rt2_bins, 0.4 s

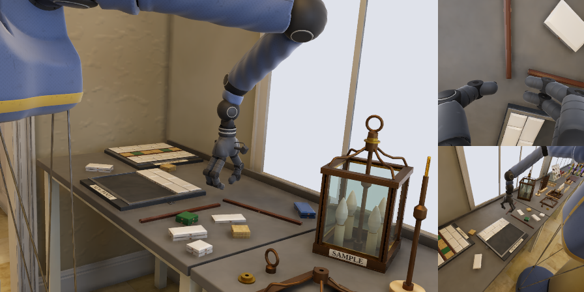R 617 -371 62, 3 0 -100, -99 15 -3, 47, tips 0 -35 158, 15 34 161, -15 34 160. Base. Camera -726 -1179 553, 83 52 -22, 54 -84 6

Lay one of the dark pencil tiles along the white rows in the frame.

0 125 57 125 128 132 136 176 128 128 128 128 128 128 128 128 128 128 128 128
